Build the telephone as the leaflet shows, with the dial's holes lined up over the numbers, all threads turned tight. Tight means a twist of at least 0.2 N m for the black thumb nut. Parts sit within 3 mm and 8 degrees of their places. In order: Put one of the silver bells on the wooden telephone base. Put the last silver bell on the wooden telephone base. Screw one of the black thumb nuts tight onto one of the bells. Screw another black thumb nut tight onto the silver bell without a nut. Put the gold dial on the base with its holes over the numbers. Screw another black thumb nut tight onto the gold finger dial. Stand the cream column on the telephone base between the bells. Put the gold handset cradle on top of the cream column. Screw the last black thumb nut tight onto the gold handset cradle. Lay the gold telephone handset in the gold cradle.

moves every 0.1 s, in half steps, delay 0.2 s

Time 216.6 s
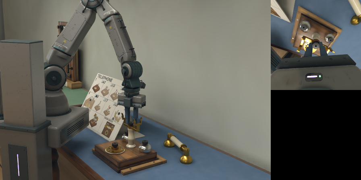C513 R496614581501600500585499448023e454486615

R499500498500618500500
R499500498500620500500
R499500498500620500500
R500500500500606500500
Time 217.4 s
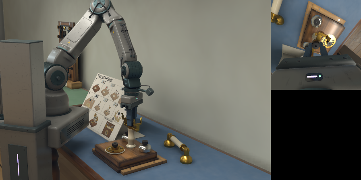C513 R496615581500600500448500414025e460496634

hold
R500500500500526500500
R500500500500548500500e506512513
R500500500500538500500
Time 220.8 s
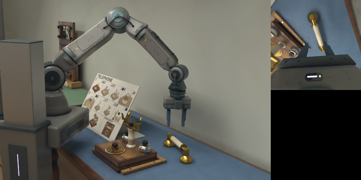C513 R545620591500600500599500512052e480508616

R498518501500496500500
R498506501
hold
hold
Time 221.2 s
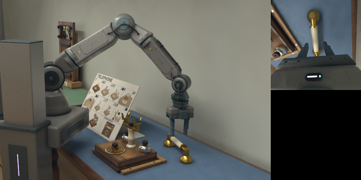C513 R548629592500600501595500530052e485514614

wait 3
R499508498
R497520499
R497538499
R498546501
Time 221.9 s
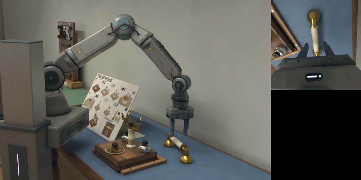C513 R548630592500600501595500530052e485514614

R498542501
R498528501
R500514500
R500504500
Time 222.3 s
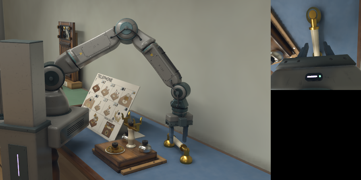C513 R547639592500600501595500530052e488519614

hold
R500498500499502498460
R500500500499502498460
R500500500500500500460
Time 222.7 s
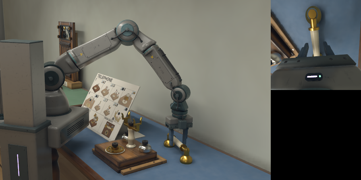C513 R547640592500600501595500530052e489520614

R500500500500500500477
R500500500500500500500
hold
hold
R500486500
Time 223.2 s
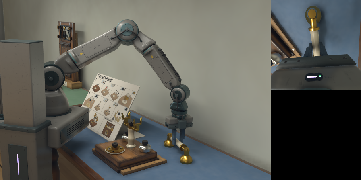C513 R547640592501600500596499529023e489520614

R498470501
R489440497500498500500
R476418496500494500500
R454408490500494500500
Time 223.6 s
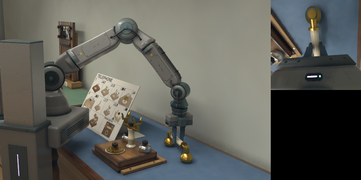C513 R547636592500600500596500529023e488518614

R433410487500492500500
R423414486501492502500
R422414484501490502500
R422416484501490502500
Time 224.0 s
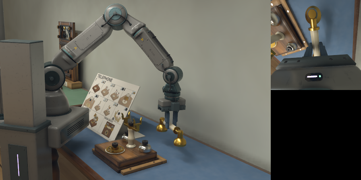C513 R536618590501600500594499535023e477504614

R422416484500490500500
R421416485500490500500
R421416485500488500500
R421416485501488502500
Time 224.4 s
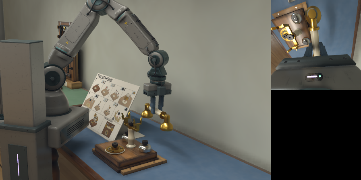C513 R520601586501600500591499541023e459488611

R422422484501488502500
R424454483500488500500
R428494485498486501500
R454542490498488501500
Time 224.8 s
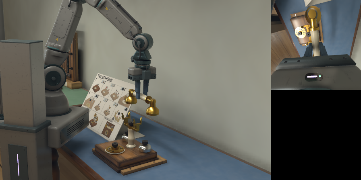C513 R504585583501600501587499549023e437477605

R482570497
R500566500501498502500
R501542502
R497516499
